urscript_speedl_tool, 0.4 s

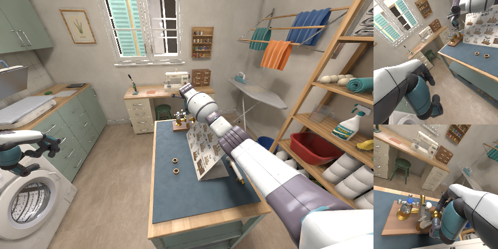R 15 518 874, 1 100 0, 27 0 96, 8, tips 24 36 133, 27 76 135, 9 54 80. L -496 364 273, 0 100 -1, -12 -1 -99, 17, tips 24 -32 133, 25 -85 135, 8 -54 93. Base. Camera 707, 0 59 81, 100 0 0

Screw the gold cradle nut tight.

speedl(in_tool([0.000, 0.000, 0.000, 0.00, 0.00, 0.00]), a=5) # right
rq_move(255) # right
set_thumb([0.000, 0.000, 0.000]) # right
set_index([0.000, 0.000, 0.000]) # right
set_middle([0.000, 0.005, -0.003]) # right
speedl(in_tool([0.000, 0.000, 0.000, 0.00, 0.00, 0.00]), a=5) # left
rq_move(218) # left
set_thumb([0.000, 0.000, 0.000]) # left
set_index([0.000, 0.000, 0.000]) # left
set_middle([0.000, 0.000, 0.000]) # left
set_base([0.000, 0.000, 0.000])
